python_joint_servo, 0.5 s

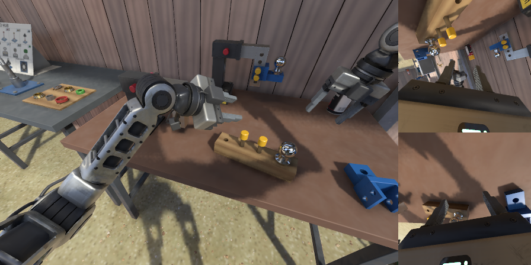R joints 63 63 -37 80 83 -104 -143, 483 -424 151, 15 21 -97, -42 -87 -25, 81. L joints 48 5 -42 104 52 -66 -39, 469 -135 196, 34 -85 -41, 85 9 52, 44. Torso joints 337. Base. Camera 124 -9 419, 76 -8 -65, -11 -99 0
right.servo_j([1.098, 1.101, -0.653, 1.397, 1.449, -1.815, -2.489])
right.gripper.move(0.081)
left.servo_j([0.843, 0.087, -0.734, 1.809, 0.904, -1.147, -0.687])
left.gripper.move(0.044)
torso.move(0.337)
base.move(0.000, 0.000, 0.000)

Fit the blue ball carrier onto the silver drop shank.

right.servo_j([0.943, 1.282, -0.674, 1.470, 1.501, -1.857, -2.666])
left.servo_j([1.020, 0.009, -0.733, 1.393, 1.246, -1.362, -0.874])
